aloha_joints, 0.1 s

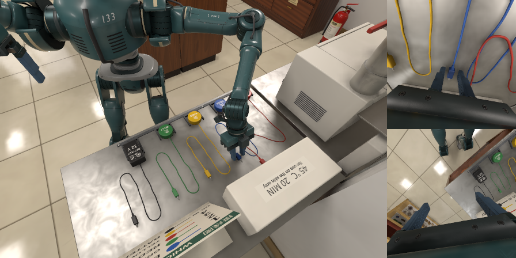R joints 140 28 -108 91 -47 97 -121, 402 -109 367, 0 0 -100, 0 100 0, 110. L joints 104 76 -124 97 -104 58 -127, 465 479 16, 26 14 -96, -45 89 1, 30. Torso joints 386. Base. Camera 785 301 680, -56 2 -83, 6 100 -1
[1.808, 1.327, -2.162, 1.695, -1.822, 1.020, -2.211, 0.27, 2.438, 0.480, -1.882, 1.587, -0.818, 1.697, -2.107, 1.00, 0.386, 0.000, 0.000, 0.000]

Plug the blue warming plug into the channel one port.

[1.808, 1.328, -2.162, 1.695, -1.821, 1.020, -2.211, 0.00, 2.438, 0.480, -1.882, 1.587, -0.818, 1.697, -2.107, 1.00, 0.386, 0.000, 0.000, 0.000]
